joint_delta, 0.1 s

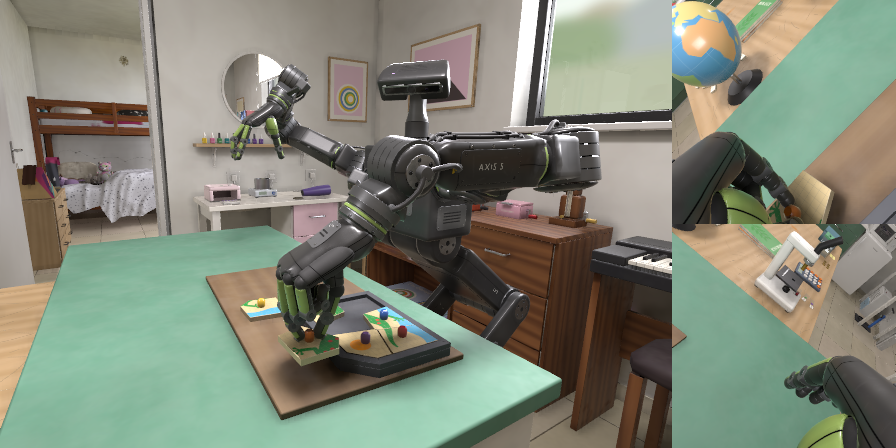R joints 123 46 -79 114 -90 99 -112, 418 -156 1054, 0 0 -100, 100 0 0, 96, tips 15 -12 123, 21 106 124, 4 106 125, -13 107 122, -28 104 102. L joints 114 63 -117 74 108 -52 -10, 581 431 865, 0 -1 -100, -96 27 0, 1, tips 15 -36 124, 16 -59 125, 7 -44 67, -10 -41 60, -21 -41 54. Torso joints 249. Camera 777 807 1083, -51 -83 -20, -85 52 1

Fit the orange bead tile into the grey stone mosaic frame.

R499500500500499500500500 L570522448617339488789499t501494499i501505499m500500500r500500500l501501501
